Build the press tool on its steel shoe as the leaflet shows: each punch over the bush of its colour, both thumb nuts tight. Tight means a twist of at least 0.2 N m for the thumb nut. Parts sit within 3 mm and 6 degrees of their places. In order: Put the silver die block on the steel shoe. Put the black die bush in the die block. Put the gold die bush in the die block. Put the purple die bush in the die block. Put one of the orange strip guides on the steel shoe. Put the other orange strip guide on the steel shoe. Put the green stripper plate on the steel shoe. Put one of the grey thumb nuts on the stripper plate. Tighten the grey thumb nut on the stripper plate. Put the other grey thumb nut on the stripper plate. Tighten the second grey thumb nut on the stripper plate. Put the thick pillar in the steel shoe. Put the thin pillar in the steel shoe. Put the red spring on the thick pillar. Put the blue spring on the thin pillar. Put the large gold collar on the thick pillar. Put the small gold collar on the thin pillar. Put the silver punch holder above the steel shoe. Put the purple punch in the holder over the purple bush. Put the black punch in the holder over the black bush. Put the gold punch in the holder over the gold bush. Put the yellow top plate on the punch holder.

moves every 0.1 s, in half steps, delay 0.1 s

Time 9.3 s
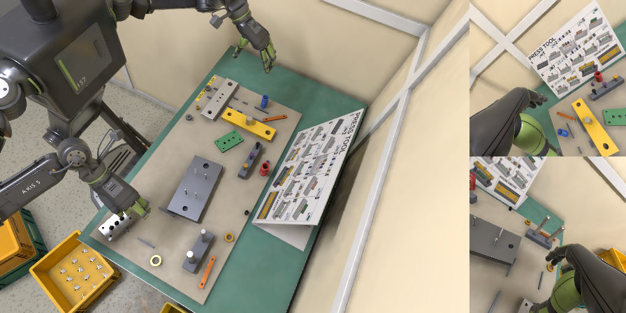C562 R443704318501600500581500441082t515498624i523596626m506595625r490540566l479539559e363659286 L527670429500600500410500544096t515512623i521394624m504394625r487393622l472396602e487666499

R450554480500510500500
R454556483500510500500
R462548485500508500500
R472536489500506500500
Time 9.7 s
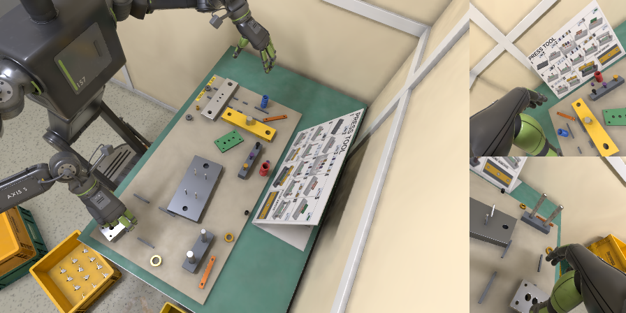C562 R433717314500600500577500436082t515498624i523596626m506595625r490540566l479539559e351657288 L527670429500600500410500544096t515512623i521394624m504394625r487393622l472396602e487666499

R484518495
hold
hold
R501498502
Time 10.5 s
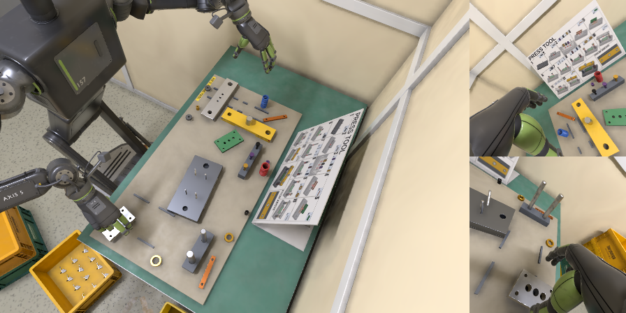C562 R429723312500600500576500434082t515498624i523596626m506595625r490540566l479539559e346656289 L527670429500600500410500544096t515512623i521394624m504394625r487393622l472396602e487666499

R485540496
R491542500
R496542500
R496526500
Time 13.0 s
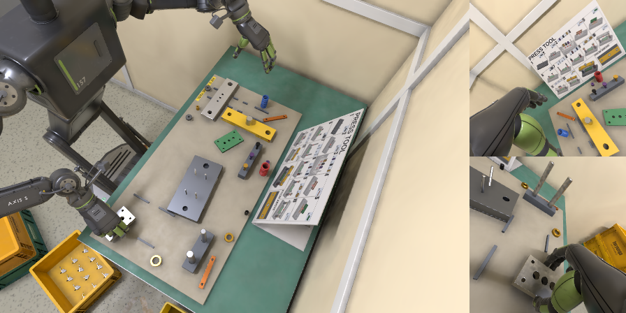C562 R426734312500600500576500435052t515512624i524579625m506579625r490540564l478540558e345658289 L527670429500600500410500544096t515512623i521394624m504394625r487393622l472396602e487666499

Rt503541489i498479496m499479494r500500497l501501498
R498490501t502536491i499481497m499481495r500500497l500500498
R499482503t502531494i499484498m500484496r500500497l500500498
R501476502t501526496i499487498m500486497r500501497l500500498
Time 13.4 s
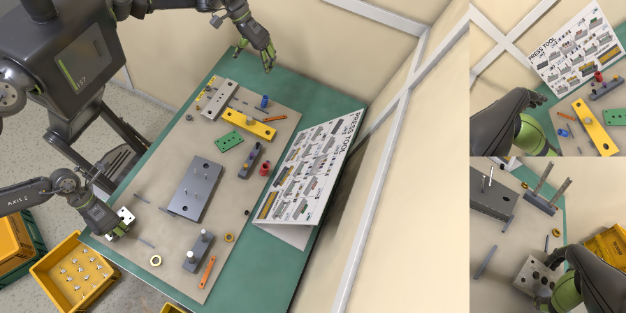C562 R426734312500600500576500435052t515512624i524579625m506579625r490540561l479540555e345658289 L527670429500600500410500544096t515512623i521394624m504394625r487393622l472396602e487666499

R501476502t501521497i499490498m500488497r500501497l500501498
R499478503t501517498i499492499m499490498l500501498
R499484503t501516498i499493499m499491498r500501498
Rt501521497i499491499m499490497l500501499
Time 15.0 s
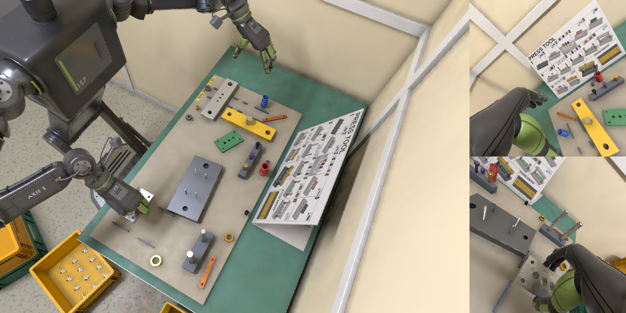C562 R445716323500600500589500454052t516511625i523578626m506578626r490543556l478542551e363663286 L527670429500600500410500544096t515512623i521394624m504394625r487393622l472396602e487666499

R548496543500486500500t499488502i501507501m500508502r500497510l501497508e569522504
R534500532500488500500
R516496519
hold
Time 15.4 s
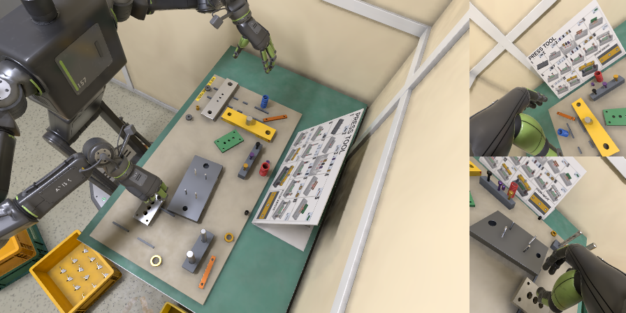C562 R456714333500600500594500465037t515522624i523574625m506574625r490540564l479539557e377668287 L527671429500600500410500544096t515512623i521394624m504394625r487393622l472396602e487666499

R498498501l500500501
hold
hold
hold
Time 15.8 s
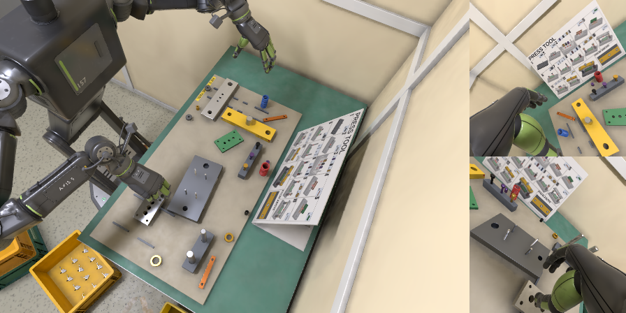C562 R457713334500600500594500465044t515517624i523576625m506576625r490540566l479539560e379668288 L527670429500600500410500544096t515512623i521394624m504394625r487393622l472396602e487666499

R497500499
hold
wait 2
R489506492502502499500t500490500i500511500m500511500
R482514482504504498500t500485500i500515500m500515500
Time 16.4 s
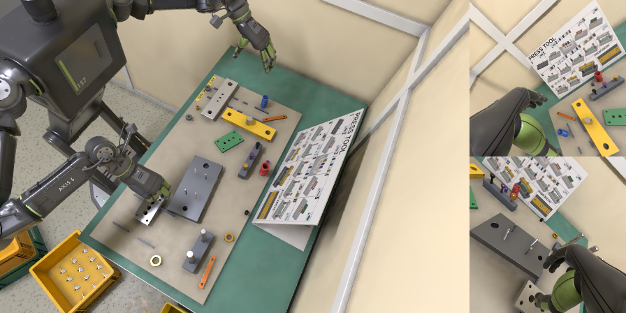C562 R457714334500600500594500465044t515517624i523576625m506576625r490540566l479539560e378668288 L527670429500600500410500544096t515512623i521394624m504394625r487393622l472396602e487666499

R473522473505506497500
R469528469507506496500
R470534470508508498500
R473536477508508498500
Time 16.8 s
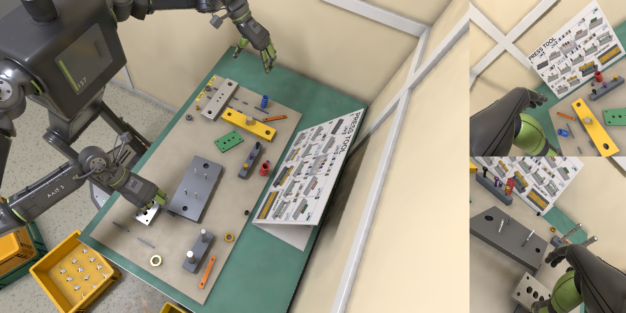C562 R452719328502600504592500462073t515503624i523591625m506591625r490540566l479539560e368667287 L527670429500600500410500544096t515512623i521394624m504394625r487393622l472396602e487666499

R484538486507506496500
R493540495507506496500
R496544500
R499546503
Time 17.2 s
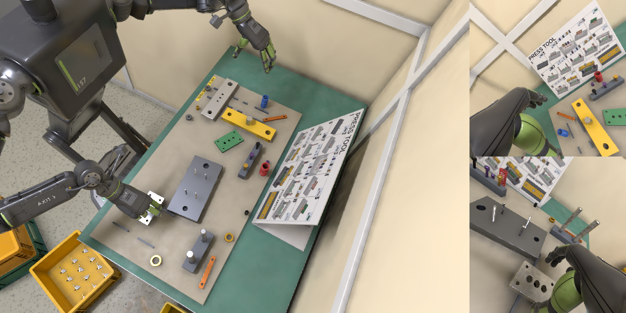C562 R448727325504599509590500457074t515502624i523591625m506591625r490540566l479539560e361667287 L527670429500600500410500544096t515512623i521394624m504394625r487393622l472396602e487666499

R501538506
R501526506
R500512504
hold
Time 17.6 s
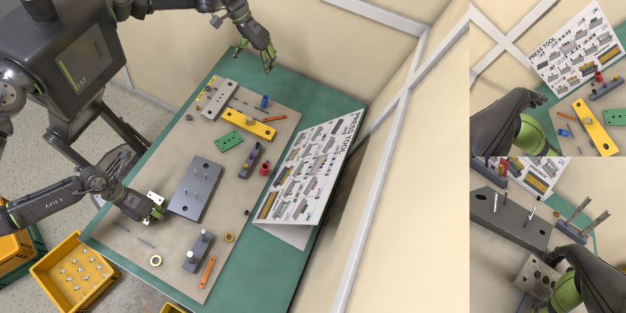C562 R449736326504599510590501456074t515502624i523591625m506591625r490540566l479539560e362671288 L527670429500600500410500544096t515512623i521394624m504394625r487393622l472396602e487666499

R498498501
hold
Rt500505500i500494500m500495500
hold
Rt500505500i500494500m500495500
Rt500505500i500495500m500495500
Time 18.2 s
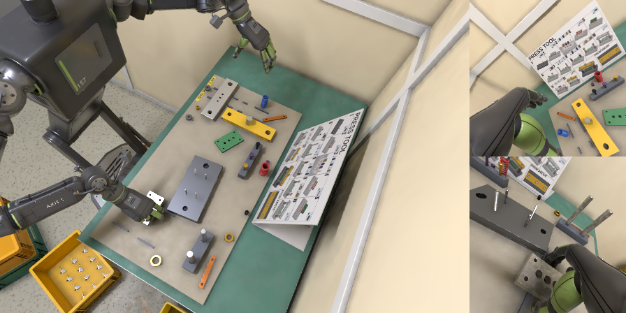C562 R449736326504599510590500456066t515505624i523586625m506587625r490540566l479539560e362672289 L527670429500600500410500544096t515512623i521394624m504394625r487393622l472396602e487666499

Rt500505500i500495500m500495500
Rt500504500i500495500m500495500
Rt500504500i501500500m500495500
Rt500499500m500498500
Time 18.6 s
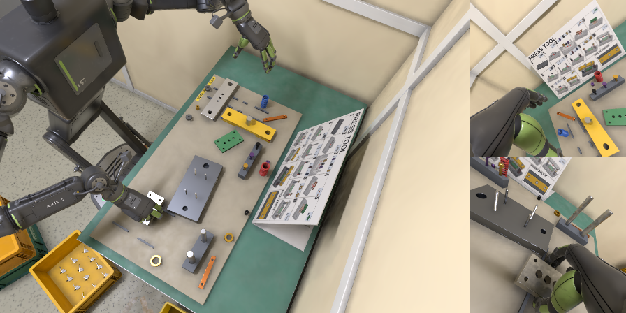C562 R449736326504599510590500456056t515510624i524581625m506581626r490540566l479539560e362672289 L527670429500600500410500544096t515512623i521394624m504394625r487393622l472396602e487666499

Rt501516498i499492499m500493498r500500499l500500499
Rt502534493i498483498m500485496r500500497l501500497
Rt504546486i498477496m500478493
Rr500500497l501501497
Rt504546485i498475495m499476493r500500497l501500497
Rr500500497l500500498
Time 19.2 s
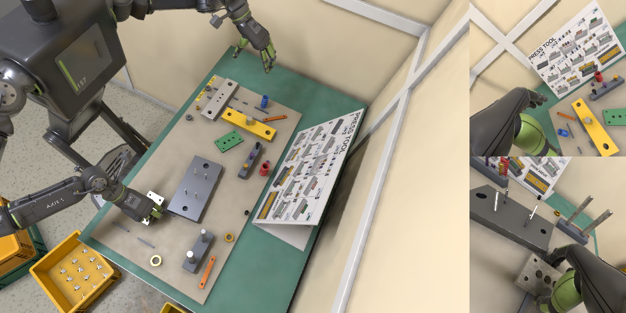C562 R449736326504599510590500456052t515513624i524580625m507580625r490540563l479539557e362672289 L527670429500600500410500544096t515512623i521394624m504394625r487393622l472396602e487666499

Rr500500497l500500498
hold
R498494501r500501497l500501498
R498490501
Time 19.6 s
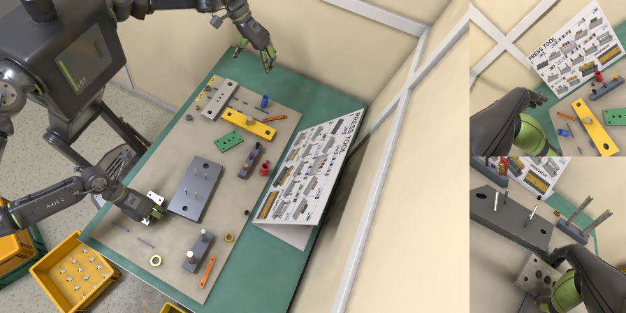C562 R449736326504599510590500456051t515513624i524579625m506579625r490540559l479539554e362672289 L527670429500600500410500544096t515512623i521394624m504394625r487393622l472396602e487666499

R498486501
R501482502497500499500r499501499l500501499
R501480502494500501500
R499480503491500504500
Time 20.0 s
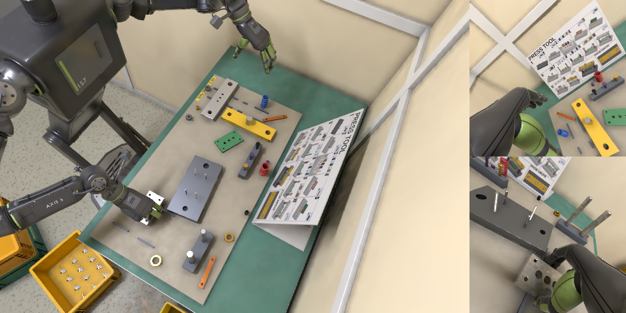C562 R449735326504600509590500456051t515513625i524579625m506579625r490541557l479540552e362671288 L527670429500600500410500544096t515512623i521394624m504394625r487393622l472396602e487666499

R499478503491500504500r500502499l500501499
R500480504491500504500
R499484503493500504500
R499488503495498503500
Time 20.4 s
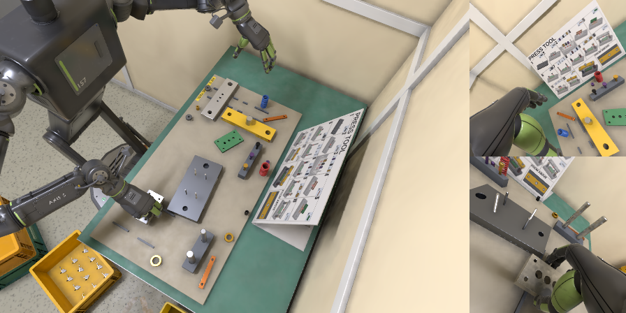C562 R449732326501600503590500456051t515513625i524579625m506579625r490543556l478542551e366672288 L527670429500600500410500544096t515512623i521394624m504394625r487393622l472396602e487666499

hold
hold
hold
R499482503
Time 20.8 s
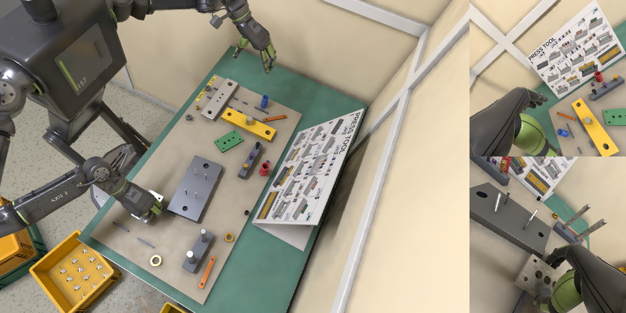C562 R449731326499600500590501457051t515513625i524579625m506579625r490543556l478542551e367672288 L527670429500600500410500544096t515512623i521394624m504394625r487393622l472396602e487666499

R502468504
R506456504e513484496
R510452506e520486495
R517456512e526492498
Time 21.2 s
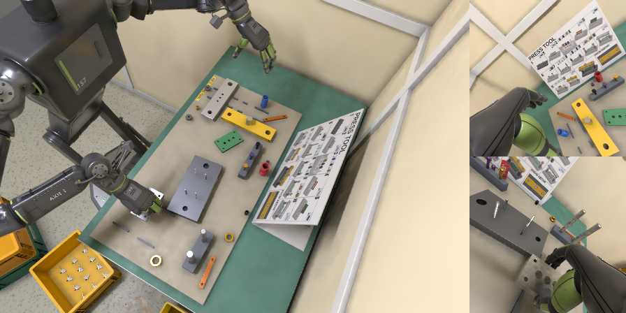C562 R450725326500600500590500457051t515513625i524579625m506579625r490543556l478542551e368670288 L527670429500600500410500544096t515512623i521394624m504394625r487393622l472396602e487666499

R522462518500496500500e534498501
R533468522e544504503
R539474525500496500500e554510505
R545476527499494498500e557508507
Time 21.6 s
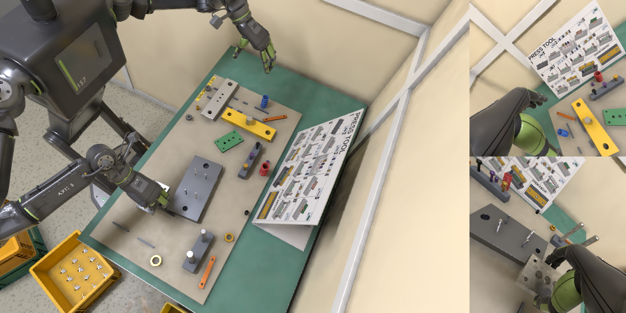C562 R456719330500600500591501459051t515513625i524579625m506579625r490543556l478542551e375670288 L527670429500600500410500544096t515512623i521394624m504394625r487393622l472396602e487666499

R543482528e559510511
R545486527500496500500e556508515
R544490525500496500500e553508516
R543492523e550508515
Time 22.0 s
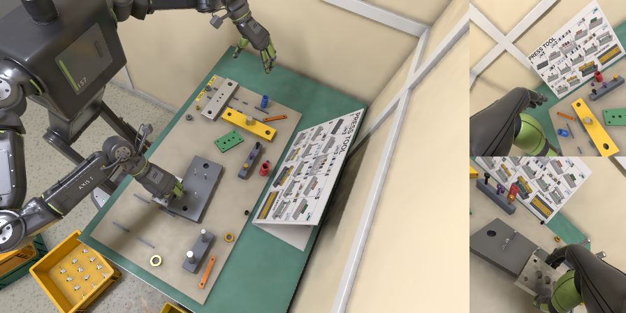C562 R467716336499600500593501462051t515513625i524579625m506579625r490543556l478542551e387672290 L527670429500600500410500544096t515512623i521394624m504394625r487393622l472396602e487666499

R540494523500498500500e548508516
R541492524e546506517
R541492524501498497500e546504520
R543496523e544504521
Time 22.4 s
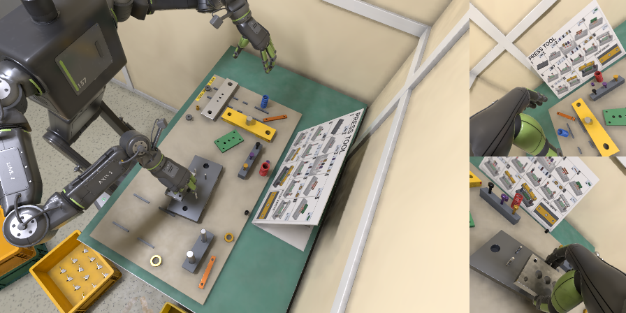C562 R476716341499600500593501463051t515513625i524579625m506579625r490543556l478542551e398674294 L527670429500600500410500544096t515512623i521394624m504394625r487393622l472396602e487666499

R541496520500498500500
R535494516500498500500
R524496513
R511496508
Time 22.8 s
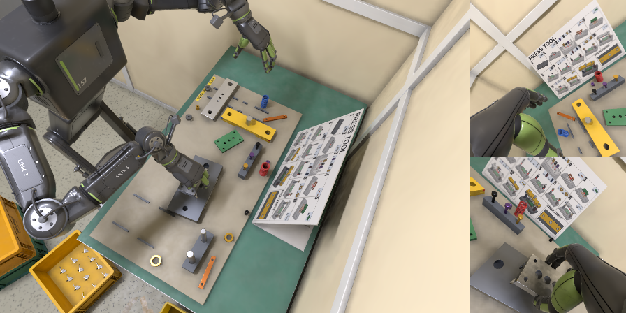C562 R485717345499600501594501465051t515513625i524579625m506579625r490543556l478542551e407675299 L527671429500600500410500544096t515512623i521394624m504394625r487393622l472396602e487666499

hold
hold
hold
hold
R497492499
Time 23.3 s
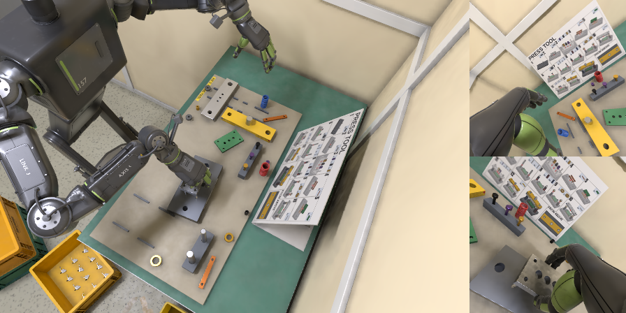C562 R486717346499600501594501465051t515513625i524579625m506579625r490543556l478542551e408676300 L527671429500600500410500544096t515512623i521394624m504394625r487393622l472396602e487666499

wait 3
R497498499500498500500
R497502499
R497506499500498500500
R498506501
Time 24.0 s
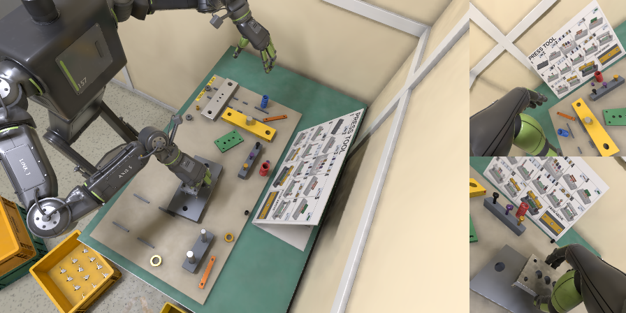C562 R486718346499600501594501465051t515513625i524579625m506579625r490543556l478542551e408676300 L527671429500600500410500544096t515512623i521394624m504394625r487393622l472396602e487666499

R496504500
R496502500
hold
hold
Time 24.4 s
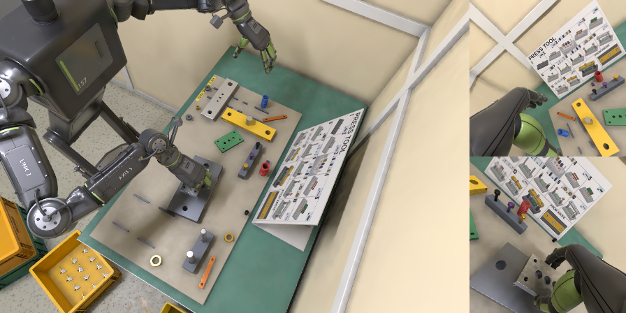C562 R486720346499600501594501466051t515513625i524579625m506579625r490543556l478542551e407677300 L527671429500600500410500544096t515512623i521394624m504394625r487393622l472396602e487666499

hold
R498498501
R498502501
R496504502
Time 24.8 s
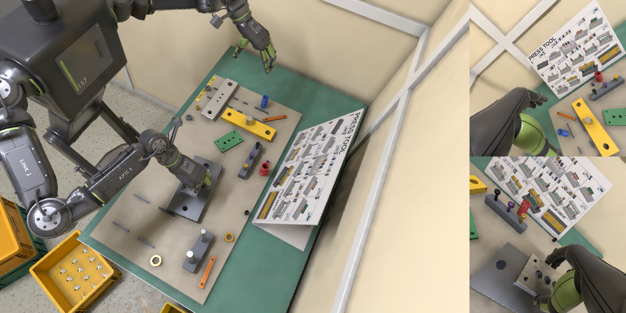C562 R486721346499600501594501466051t515513625i524579625m506579625r490543556l478542551e407677300 L527671429500600500410500544096t515512623i521394624m504394625r487393622l472396602e487666499

R498504501
R498504501
R498502501
R496498502
